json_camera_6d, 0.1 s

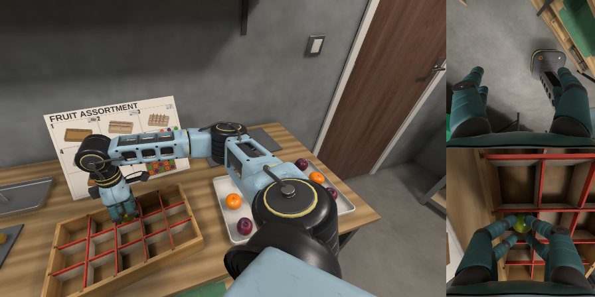R -285 185 558, 0 79 61, 44 55 -71, 10, tips 19 -13 131, 19 13 131, -19 15 131, -19 -14 131. L -416 390 -80, 0 79 61, 46 -54 70, 112, tips 19 66 131, 19 -66 131, -19 -66 131, -19 66 131. Base. Head -62 38. Camera 557, 0 -79 -61
{"right": {"position": [-0.285, 0.185, 0.558], "rotation": [0.900, -0.264, 0.347, 0.436, 0.549, -0.713], "gripper": 0.010, "thumb": [0.019, -0.013, 0.131], "index": [0.019, 0.013, 0.131], "middle": [-0.019, 0.015, 0.131], "ring": [-0.019, -0.014, 0.131]}, "left": {"position": [-0.416, 0.390, -0.080], "rotation": [-0.886, -0.285, 0.366, 0.464, -0.544, 0.699], "gripper": 0.112, "thumb": [0.019, 0.066, 0.131], "index": [0.019, -0.066, 0.131], "middle": [-0.019, -0.066, 0.131], "ring": [-0.019, 0.066, 0.131]}, "base": [0.000, 0.000, 0.000], "head": [-1.089, 0.660]}

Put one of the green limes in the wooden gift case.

{"right": {"position": [-0.283, 0.189, 0.558], "rotation": [0.900, -0.268, 0.344, 0.437, 0.555, -0.708], "gripper": 0.001, "thumb": [0.019, -0.008, 0.131], "index": [0.019, 0.008, 0.131], "middle": [-0.019, 0.011, 0.131], "ring": [-0.019, -0.009, 0.131]}, "left": {"position": [-0.416, 0.390, -0.080], "rotation": [-0.886, -0.285, 0.366, 0.464, -0.545, 0.699], "gripper": 0.112, "thumb": [0.019, 0.066, 0.131], "index": [0.019, -0.066, 0.131], "middle": [-0.019, -0.066, 0.131], "ring": [-0.019, 0.066, 0.131]}, "base": [0.000, 0.000, 0.000], "head": [-1.086, 0.660]}
